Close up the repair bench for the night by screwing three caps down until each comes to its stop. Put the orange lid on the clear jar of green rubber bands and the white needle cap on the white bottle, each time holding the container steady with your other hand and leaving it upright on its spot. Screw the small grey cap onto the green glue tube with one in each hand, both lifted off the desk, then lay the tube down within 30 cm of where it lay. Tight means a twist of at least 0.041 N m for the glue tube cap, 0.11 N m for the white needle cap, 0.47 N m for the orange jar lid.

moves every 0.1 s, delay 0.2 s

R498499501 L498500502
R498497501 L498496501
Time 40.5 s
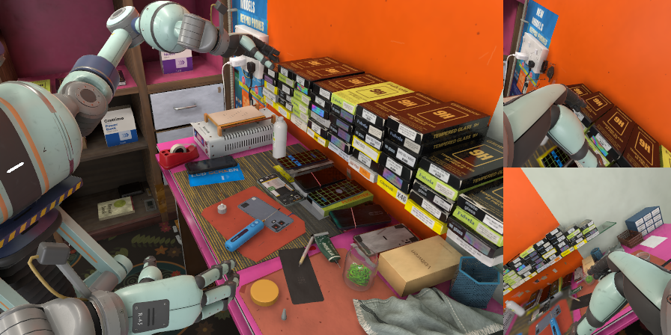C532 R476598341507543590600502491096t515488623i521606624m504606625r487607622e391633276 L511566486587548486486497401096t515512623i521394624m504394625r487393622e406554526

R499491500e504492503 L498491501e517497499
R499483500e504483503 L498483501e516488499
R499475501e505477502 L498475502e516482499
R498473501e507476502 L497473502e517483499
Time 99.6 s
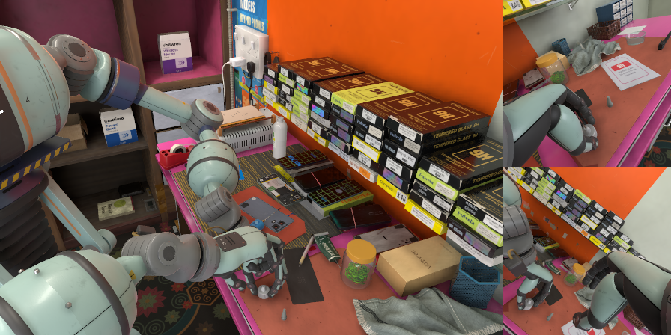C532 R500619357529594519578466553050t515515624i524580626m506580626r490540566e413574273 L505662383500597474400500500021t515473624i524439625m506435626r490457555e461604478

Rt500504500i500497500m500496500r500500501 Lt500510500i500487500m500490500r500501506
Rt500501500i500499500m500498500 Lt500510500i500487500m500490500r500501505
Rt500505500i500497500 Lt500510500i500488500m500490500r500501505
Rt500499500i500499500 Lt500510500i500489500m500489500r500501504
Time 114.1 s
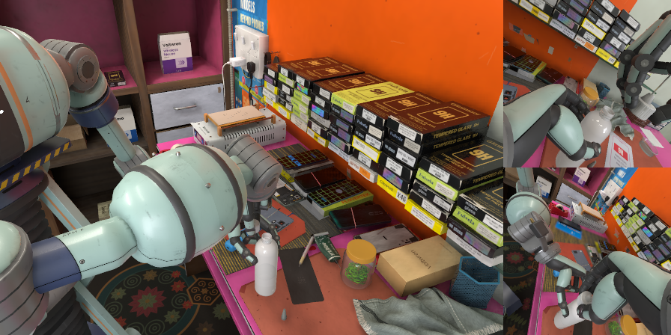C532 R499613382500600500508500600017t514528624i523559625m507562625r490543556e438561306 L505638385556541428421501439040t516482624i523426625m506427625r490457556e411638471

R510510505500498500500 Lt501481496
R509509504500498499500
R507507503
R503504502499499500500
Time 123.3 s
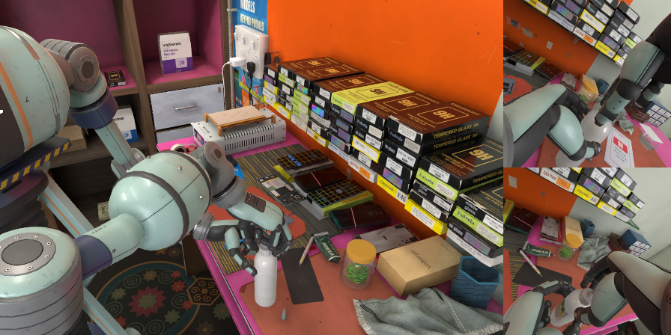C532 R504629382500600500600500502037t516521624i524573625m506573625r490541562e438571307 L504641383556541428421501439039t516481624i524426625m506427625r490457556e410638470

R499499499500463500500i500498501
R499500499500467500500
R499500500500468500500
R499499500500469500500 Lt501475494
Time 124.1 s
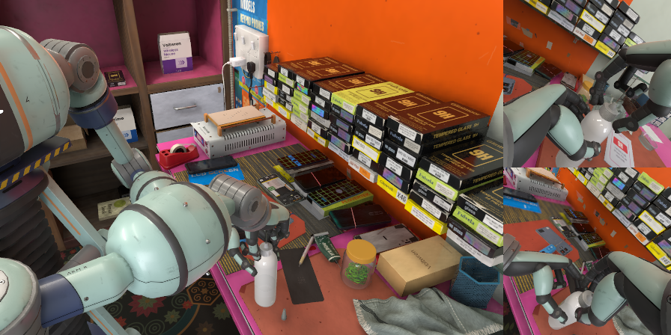C532 R504629382500600500548500588034t515522624i524572626m506572626r490540566e436572303 L504641383556541428421501439039t516481624i524426625m506427625r490457556e410638470

R497499501500466500500e511514539
R497499501500480500500
hold
R498499499499499500500
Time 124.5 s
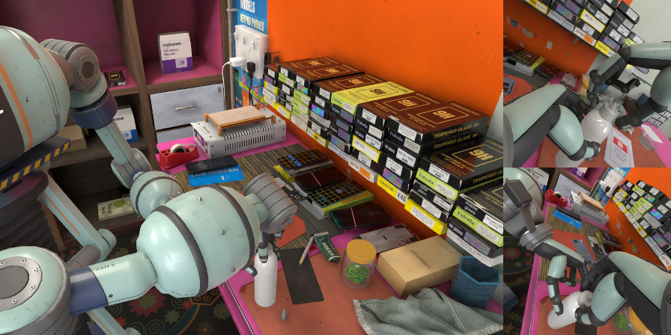C532 R504629382500600501502499600034t515522624i524571626m506572626r490540566e438577313 L504641383556541428421501439039t516481624i524426625m506427625r490457556e410638470

hold
R498499501
hold
Ri500499500m500499500
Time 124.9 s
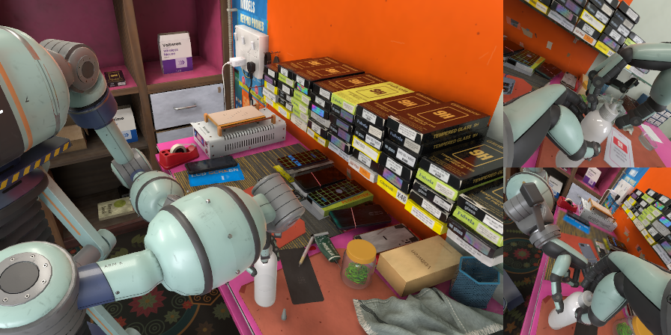C532 R504629382500600501500499600034t515522624i524571626m506572626r490540566e438577313 L504641383556541428421501439039t516481624i524426625m506427625r490457556e410638470

Rt500503500i500495500m500495500
Rt500504500i500494500m500495500
Ri500494500m500494500
Rt500504500i500494500m500494500
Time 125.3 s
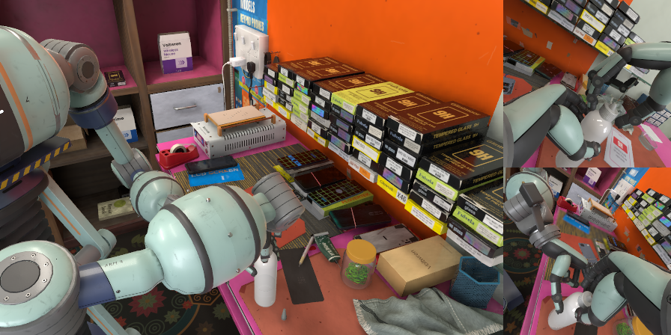C532 R504629382500600501500499600030t515523624i524569626m506569626r490540566e438577313 L504641383556541428421501439039t516481624i524426625m506427625r490457556e410638470

Rt500499500i500494500m500494500
Ri500494500m500494500
Ri500494500m500499500
Ri500494500m500500499
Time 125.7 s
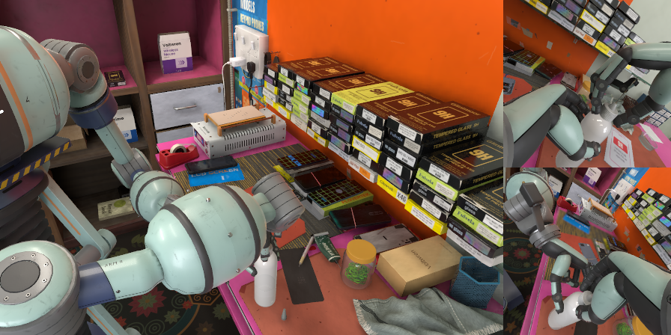C532 R504629382500600501500499600022t515525624i524561626m506563626r490540566e438577313 L504641383556541428421501439039t516481624i524426625m506427625r490457556e410638470

Ri500494500
Rt500506499i499496498m500495498
Rt501513498i498494497m500492498r500500498 Lt500475494
Rr500500497 L499501501
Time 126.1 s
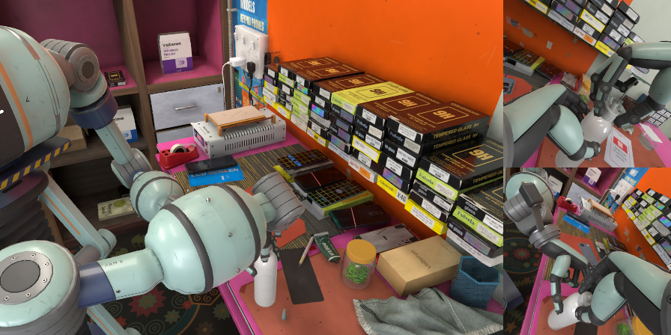C532 R504629382500600501500499600021t515524624i524557627m506562625r490540566e438577313 L504641383556541428421501439039t516481624i524426625m506427625r490457556e410638470

Rt501513497i499494498m499493498
Rt501515496i499493497m499492496r500500497
Ri499492497m499491496r500500497
hold
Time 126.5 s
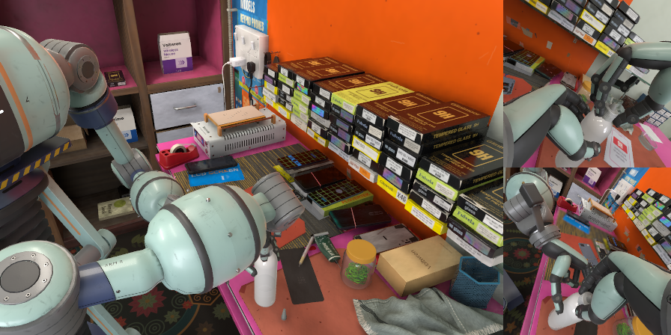C532 R504629382500600501500499600017t515526624i524556625m506561626r490540563e438577313 L504641383556541428421501439039t516481624i524426625m506427625r490457556e410638470

Rr500500497
R498499500500509499500t500514496i498493497
R498499500500520499500
R499499499500529500500i498494498r500501498
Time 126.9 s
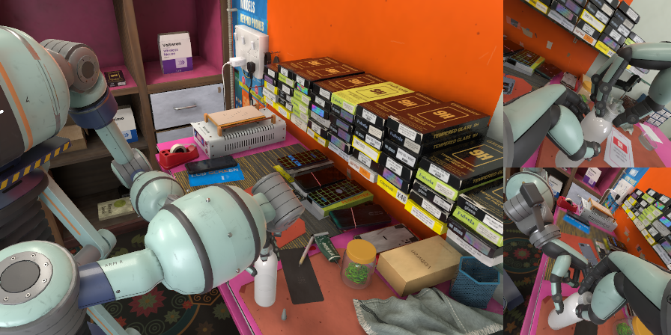C532 R504629382500600501501499600016t516527624i524555625m506560625r490541559e438577312 L504641383556541427421501439039t516481624i524426625m506427625r490457556e410638470

R499498500501533500500t501516496i498494498m500490496
R499498500501534499500t502519495i498492497m500489495
R498499500501535499500t502521494i498490496m500487494r500501499e496504492
R498498501501535500500m499487494e495517499
